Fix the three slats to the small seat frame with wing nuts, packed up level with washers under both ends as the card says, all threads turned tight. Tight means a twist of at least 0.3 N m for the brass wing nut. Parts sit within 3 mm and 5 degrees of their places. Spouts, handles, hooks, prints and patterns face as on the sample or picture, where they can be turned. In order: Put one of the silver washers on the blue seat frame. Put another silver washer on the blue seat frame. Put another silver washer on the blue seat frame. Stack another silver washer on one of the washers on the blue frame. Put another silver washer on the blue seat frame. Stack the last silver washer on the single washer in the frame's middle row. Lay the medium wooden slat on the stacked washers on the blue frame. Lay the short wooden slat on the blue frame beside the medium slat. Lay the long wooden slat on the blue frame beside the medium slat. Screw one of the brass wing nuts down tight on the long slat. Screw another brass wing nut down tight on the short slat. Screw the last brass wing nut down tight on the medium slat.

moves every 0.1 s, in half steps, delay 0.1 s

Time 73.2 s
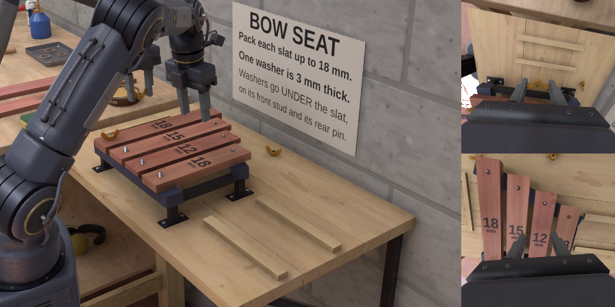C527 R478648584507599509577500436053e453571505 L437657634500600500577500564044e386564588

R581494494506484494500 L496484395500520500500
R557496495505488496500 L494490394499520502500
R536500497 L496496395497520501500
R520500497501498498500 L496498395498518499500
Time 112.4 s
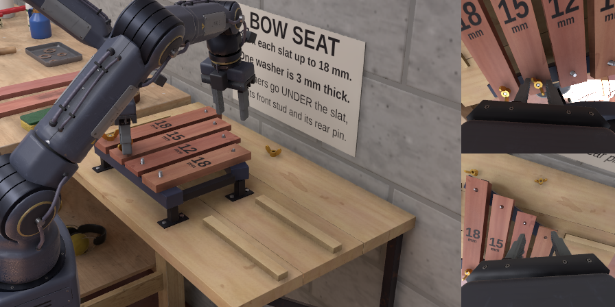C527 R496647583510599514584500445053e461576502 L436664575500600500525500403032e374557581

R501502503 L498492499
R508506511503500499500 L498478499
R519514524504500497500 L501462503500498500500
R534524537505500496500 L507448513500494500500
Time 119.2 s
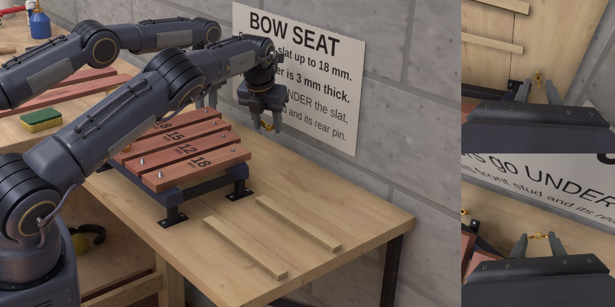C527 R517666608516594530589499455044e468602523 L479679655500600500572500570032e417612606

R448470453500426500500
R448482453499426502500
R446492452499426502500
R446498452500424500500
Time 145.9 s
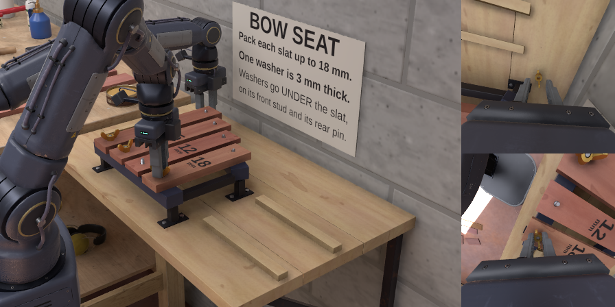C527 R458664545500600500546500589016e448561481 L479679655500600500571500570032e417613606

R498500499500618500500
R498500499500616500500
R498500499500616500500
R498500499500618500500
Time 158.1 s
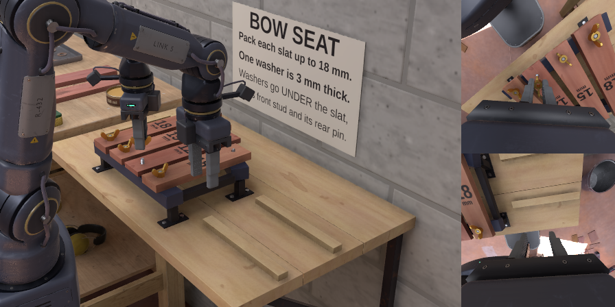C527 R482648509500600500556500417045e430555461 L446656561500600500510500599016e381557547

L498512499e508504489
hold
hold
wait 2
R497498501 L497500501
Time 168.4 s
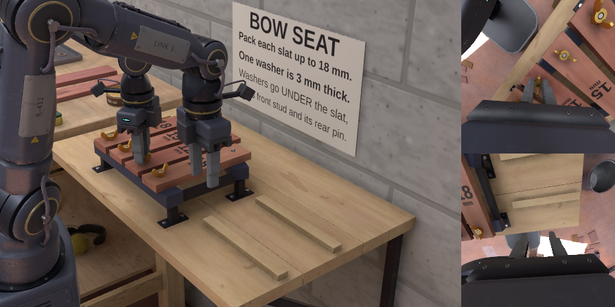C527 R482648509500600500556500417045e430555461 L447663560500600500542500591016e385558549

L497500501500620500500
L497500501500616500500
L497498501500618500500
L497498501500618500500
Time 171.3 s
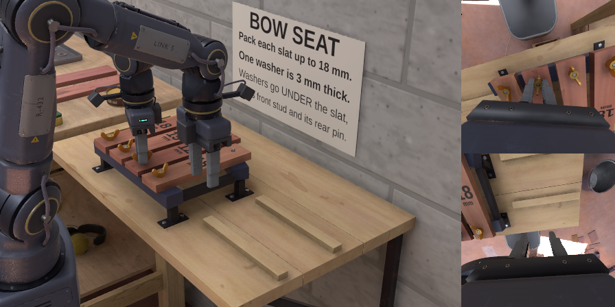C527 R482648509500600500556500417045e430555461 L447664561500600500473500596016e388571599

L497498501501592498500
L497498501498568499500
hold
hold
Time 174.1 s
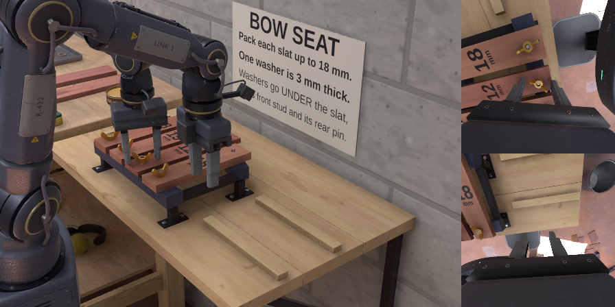C527 R482648509500600500556500417045e430555461 L447663561500600500408500460053e385563586

L498500499500382500500
L498498499500382500500
L497498501500380500500
L497500501500382500500
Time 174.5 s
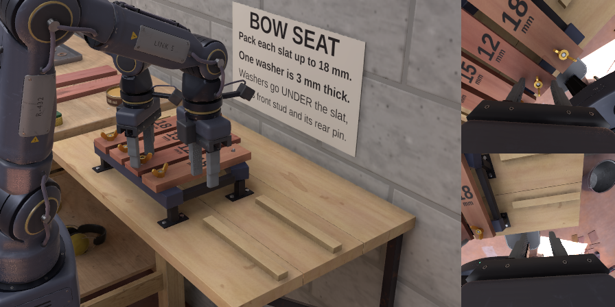C527 R482648509500600500556500417045e430555461 L447663561500600500474500403053e385560579

L498500499500380500500
L498498499500384500500
L497498501500384500500
L497500501500382500500
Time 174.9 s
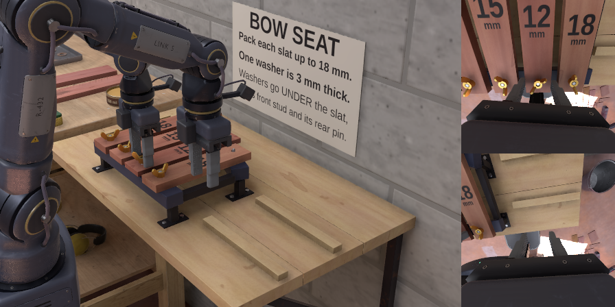C527 R482648509500600500556500417045e430555461 L447663561500600500559500420053e384559572

L498500499500380500500
L498498499500382500500e500496454
L497498501500384500500
L497498501501380498500
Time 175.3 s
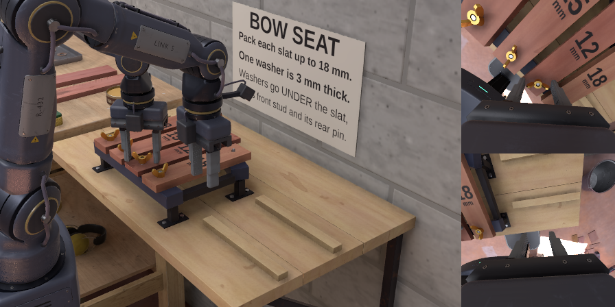C527 R482648509500600500556500417045e430555461 L447664561499600500600501495053e385558563

L497500501501380498500
L498500499500384500468
L498500499500382500500
L497500501500390500460
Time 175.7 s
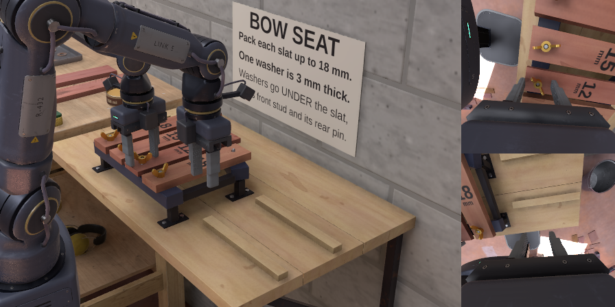C527 R482648509500600500556500417045e430555461 L447663561500600500566500575053e385558553

L497498501500430500460
L497498501500476500460
L497500501500496500472
hold
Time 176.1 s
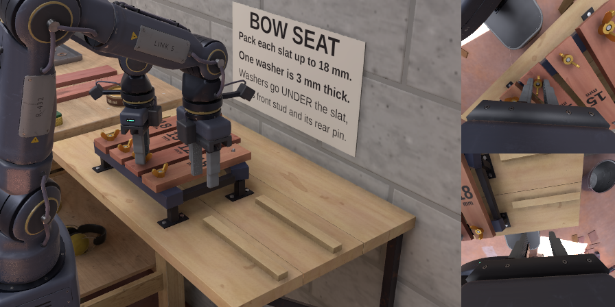C527 R482648509500600500556500417045e430555461 L447663560500600500518500598017e385559547

hold
hold
hold
L497500501500510500500
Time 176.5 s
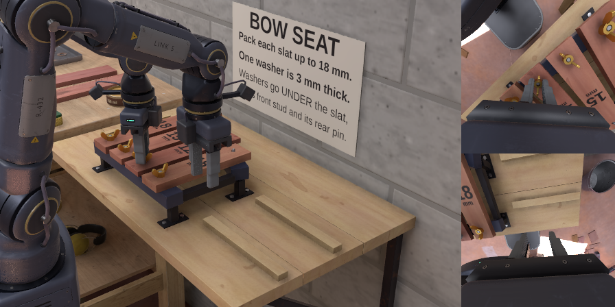C527 R482648509500600500556500417045e430555461 L447663560500600500518500598016e385559547

L497500501500552500500
L497500501500594500500
L497500501500612500500
L497500501500620500500
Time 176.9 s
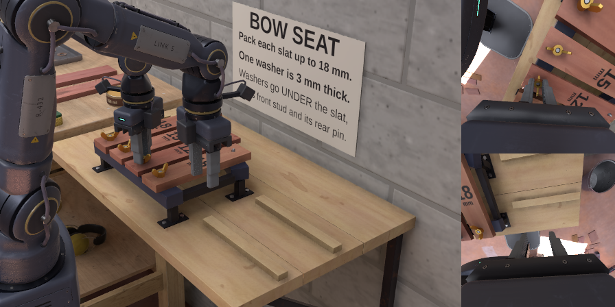C527 R482648509500600500556500417045e430555461 L447663560500600500561500579016e385558551

L497500501500620500500
L497500501500618500500
L497500501500616500500
L497500501500620500500
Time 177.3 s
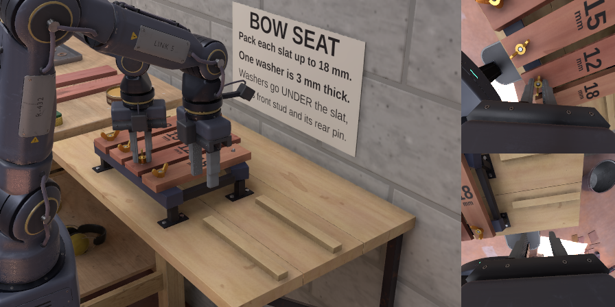C527 R482648509500600500556500417045e430555461 L447663560500600500600500501016e384557561

L499500502498620499500
L499500502498616499500
L499500502500618500500
L499500502500620500500
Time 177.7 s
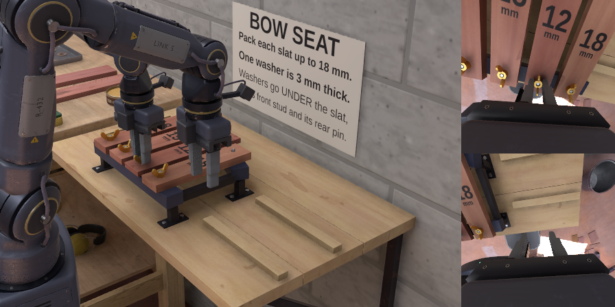C527 R482648509500600500556500417045e430555461 L447664560500600500563500422016e384558570

L499498502498616499500
L499498502498618499500
L500498500498618499500
L500498500498618499500
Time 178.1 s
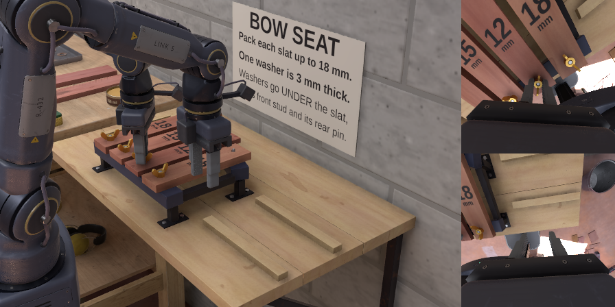C527 R482648509500600500556500417045e430555461 L447664561500600500479500402016e385560578

L500498500500620500500
L500498500500618500500
L498498499498616499500
L498498499498618499500
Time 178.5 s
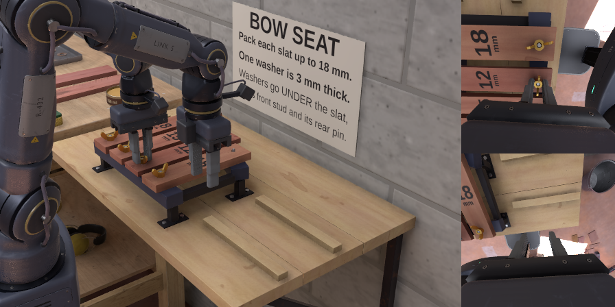C527 R482648509500600500556500417045e430555461 L447664561500600501410500456016e386563585

L498498499500616500500
L498498499500618500500
L498498499500620500500
L498498499500616500500
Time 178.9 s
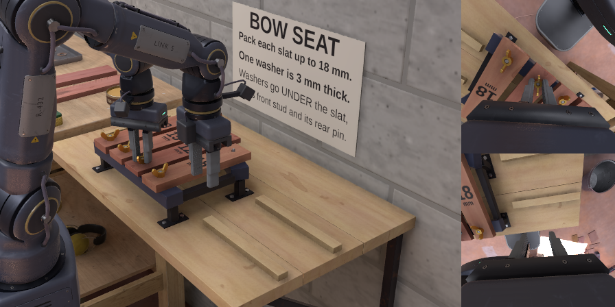C527 R482648509500600500556500417045e430555461 L447664561500600500409500542016e386566592

L498498499500618500500
L498498499500620500500
L497498501500620500500
L497498501500610500500
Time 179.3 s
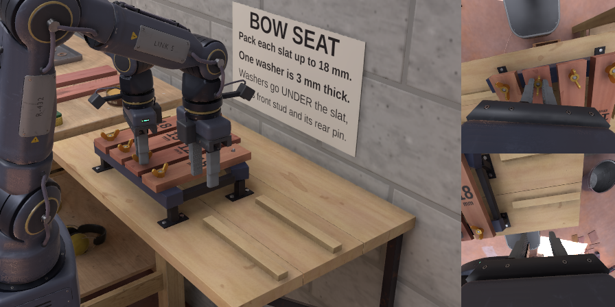C527 R482648509500600500556500417045e430555461 L447664561500600500477500597016e388570598

L497498501500566500500
L497498501500524500500
hold
hold
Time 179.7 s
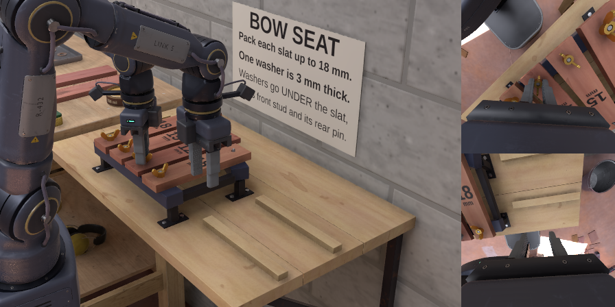C527 R482648509500600500556500417045e430555461 L447664561500600500518500598016e389574602

L497498501500500500537
hold
hold
hold
hold
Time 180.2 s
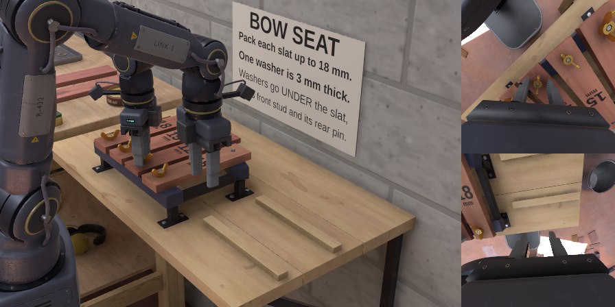C527 R482648509500600500556500417045e430555461 L447664561500600500518500598043e388574602

hold
L498498499500492500500
L498498499500450500500
L498498499500406500500
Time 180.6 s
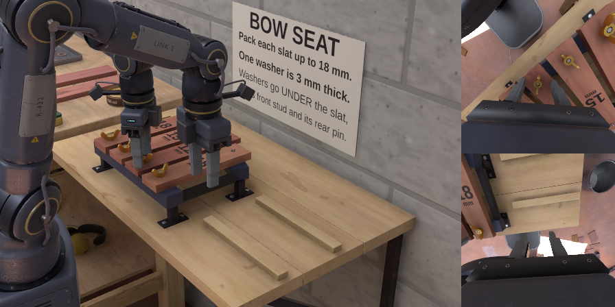C527 R482648509500600500556500417045e430555461 L447664561500600500510500599053e388573602

L498500499500386500500
L498500499500382500500
L498498499500384500500
L497498501500380500500
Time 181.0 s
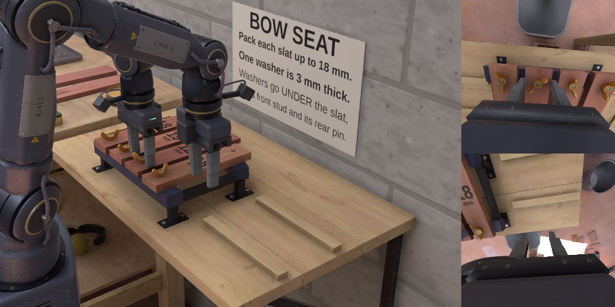C527 R482648509500600500556500417045e430555461 L447664561500600500432500574053e387569596

L498498499500382500500
L496500498500382500500
L498498499500382500500
L497498501500382500500
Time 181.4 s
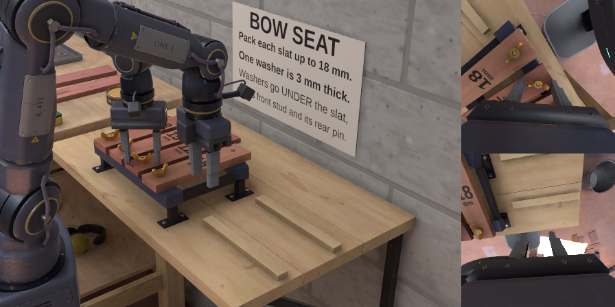C527 R482648509500600500556500417045e430555461 L447664561500600500400500492053e386565590

L497500501500382500500
L498500499500382500500
L498498499500382500500
L497498501500382500500
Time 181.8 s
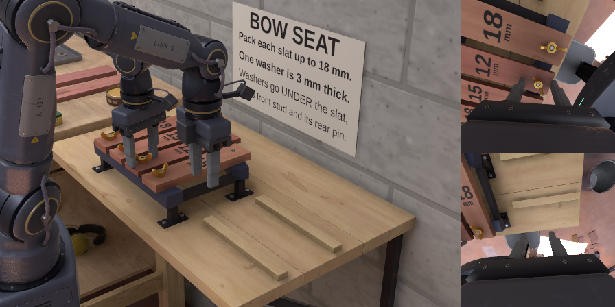C527 R482648509500600500556500417045e430555461 L447664561500600500443500418053e385562583

L497498501500382500500
L498500499500384500500
L498500499500384500500
L497498501500382500500
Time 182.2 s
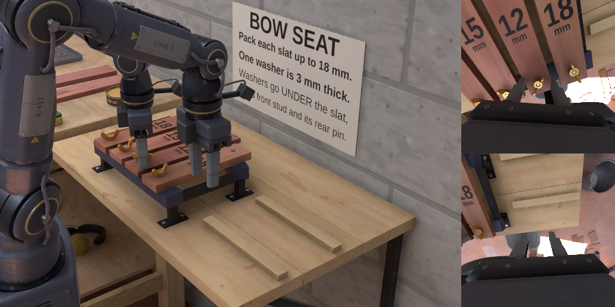C527 R482648509500600500556500417045e430555461 L447664561500600500528500404053e385559575

L497498501500380500500
L498500499500382500500
L498500499500380500500
L497500501500380500500
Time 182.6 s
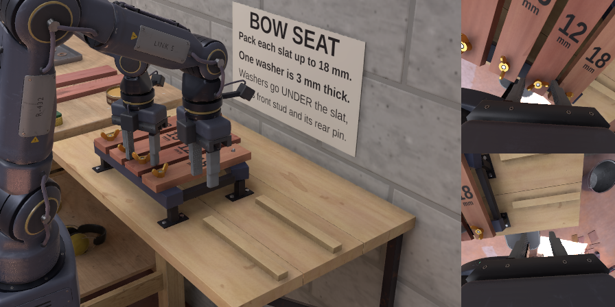C527 R482648509500600500556500417045e430555461 L447664561500600500593500463053e385558568

L497498501500382500500
L498498499500382500500
L498500499500384500500
L497500501501380498468
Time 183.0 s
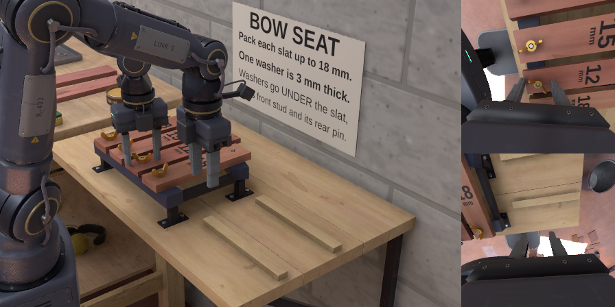C527 R482648509500600500556500417045e430555461 L447664561499600500587500549053e385558559

L497498501501382498500
L496498500500392500460
L497500501500432500460
L497500501500476500464
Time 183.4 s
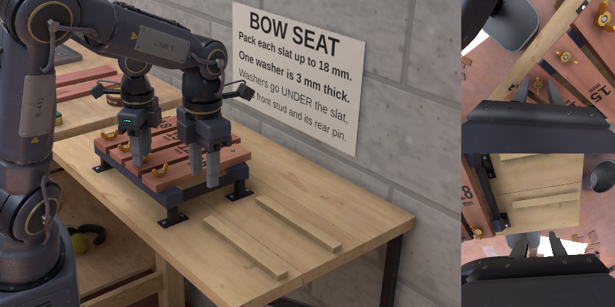C527 R482648509500600500556500417045e430555461 L447664561500600500523500597029e385558549

hold
hold
hold
L497498501500508500500
L497498501500550500500
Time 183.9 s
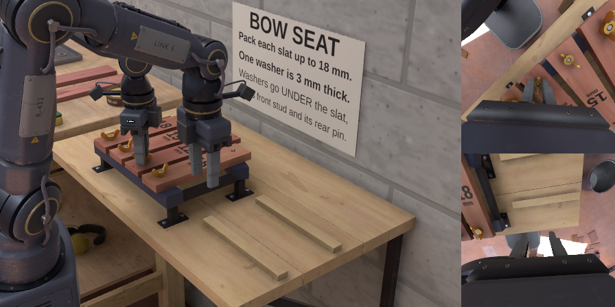C527 R482648509500600500556500417045e430555461 L447664560500600500519500598016e385558547

L497498501500596500500
L497498501500614500500
L497498501500618500500
L497498501500616500500
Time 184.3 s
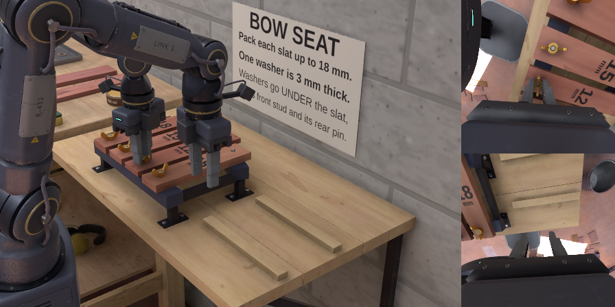C527 R482648509500600500556500417045e430555461 L447664560500600500571500571016e385558555

L497498501500620500500
L497498501500620500500
L497498501500618500500
L497498501500618500500
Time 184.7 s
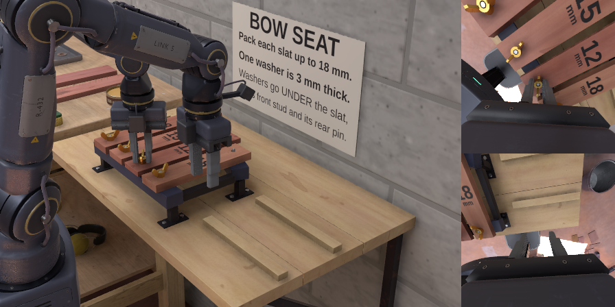C527 R482648509500600500556500417045e430555461 L447664560500600500599500489016e385558564

L497498501500620500500
L497498501500620500500
L497498501500618500500
L497498501500620500500
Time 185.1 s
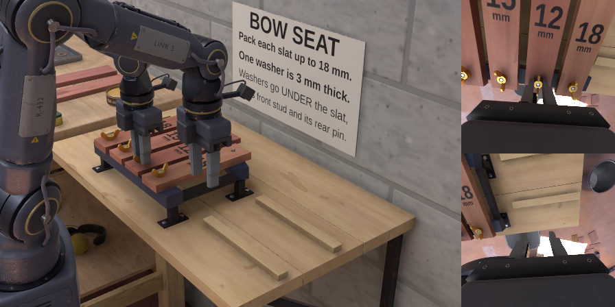C527 R482648509500600500556500417045e430555461 L447664561500600500555500416016e385559572

L497498501500616500500
L498498499500618500500
L498498499500620500500
L498498499500618500500
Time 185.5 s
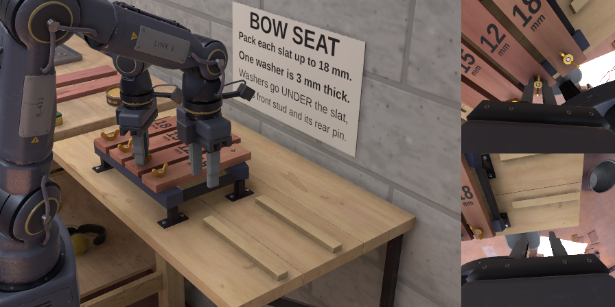C527 R482648509500600500556500417045e430555461 L447664561500600500468500405016e385561580

L498498499500620500500
L498498499500618500500
L498498499500618500500
L498498499500620500500
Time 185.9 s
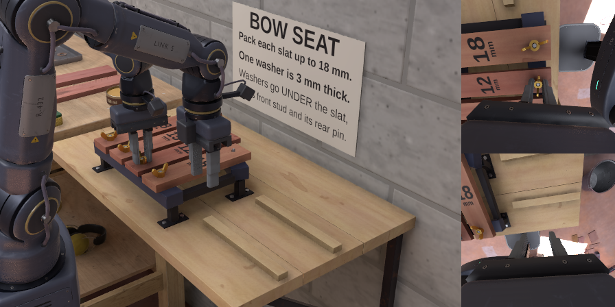C527 R482648509500600500556500417045e430555461 L447664561500600500406500465016e386564587

L498498499500620500500
L498498499500618500500
L498498499500618500500
L498498499500618500500
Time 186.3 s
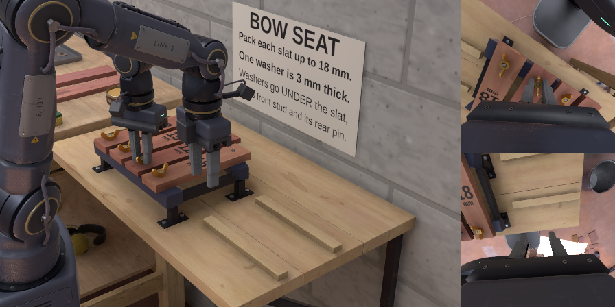C527 R482648509500600500556500417045e430555461 L447664561500600500415500552016e387567594

L497498501500620500500
L497496501500618500500
L497496501500608500500
L497496501500566500500
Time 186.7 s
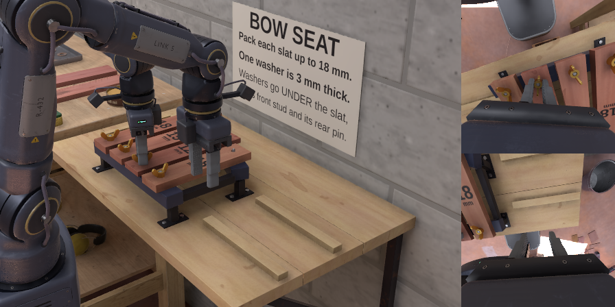C527 R482648509500600500556500417045e430555461 L447664561500600500489500599016e388572601

L497496501500524500500
hold
hold
L497496501500500500537
hold
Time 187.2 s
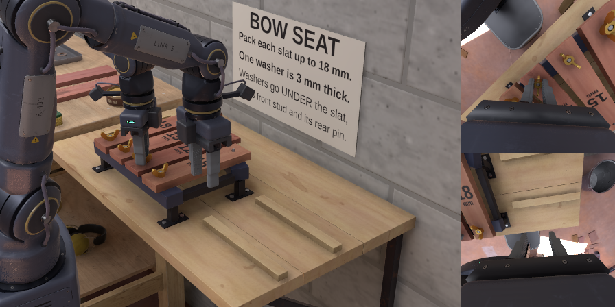C527 R482648509500600500556500417045e430555461 L447664561500600500518500598016e389574603

hold
hold
L498500499
hold
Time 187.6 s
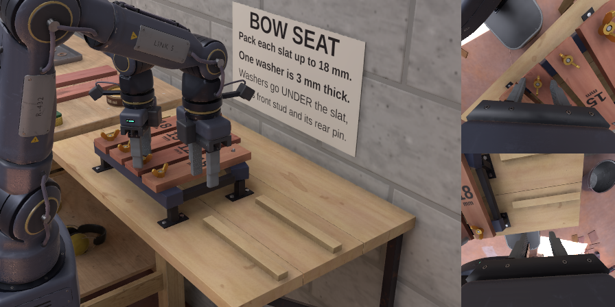C527 R482648509500600500556500417045e430555461 L447664561500600500518500598053e389574603

L498500499500474500500
L498500499500426500500
L498498499500392500500
L498498499501382498500
